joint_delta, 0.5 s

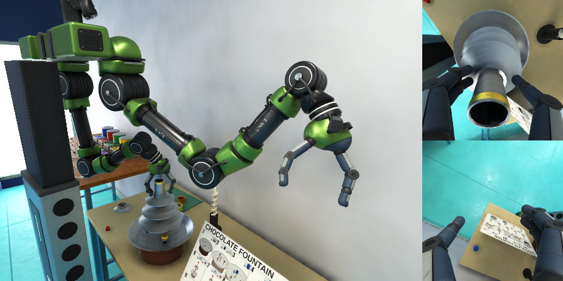R joints 75 52 93 -19 -108 147, 138 -827 593, -52 -4 -85, -38 91 19, 97, tips 0 -58 146, 12 56 147, -12 56 147. L joints -73 3 121 -21 -88 -151, 240 -175 306, 0 -1 -100, 78 -63 1, 66, tips 0 42 146, 12 -41 147, -12 -41 147. Torso joints 725. Base. Camera -315 -952 810, 72 63 -28, 66 -75 2

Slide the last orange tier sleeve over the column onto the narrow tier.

R500500501500500500501t500499500i500501500m500501500 L524504552500458472499t500500500i500500500m500500500 B500500500
